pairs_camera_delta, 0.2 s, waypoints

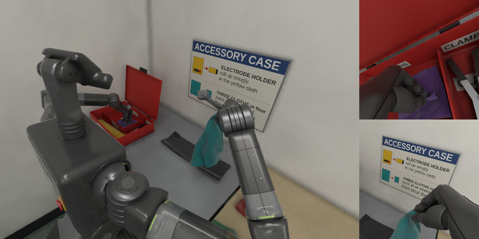R 141 -7 635, -22 37 90, 58 -69 42, 0, tips 15 45 125, 21 54 127, 4 49 126, -13 47 122, -28 49 109. L -367 17 1241, -10 88 47, -42 39 -82, 0, tips 15 -40 125, 23 -51 126, 4 -49 126, -13 -47 122, -28 -49 109. Base. Camera 1559, 5 -83 -55

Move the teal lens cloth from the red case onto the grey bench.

R: position x=+0 y=+0 z=+0 rotation rx=-0.2 ry=-0.4 rz=+0.5 thumb thumb_x=+3 thumb_y=+24 thumb_z=-9 index index_x=-2 index_y=-17 index_z=-6 middle middle_x=+1 middle_y=-7 middle_z=-4 ring ring_x=+0 ring_y=+0 ring_z=+0 little little_x=+0 little_y=+0 little_z=+0 | L: position x=+3 y=-1 z=-6 thumb thumb_x=+3 thumb_y=-24 thumb_z=-9 index index_x=-3 index_y=+14 index_z=-6 middle middle_x=+1 middle_y=+6 middle_z=-3 ring ring_x=+0 ring_y=-1 ring_z=+0 little little_x=+0 little_y=+0 little_z=+0 | base forward=-1 left=+0 turn_left=+0.0
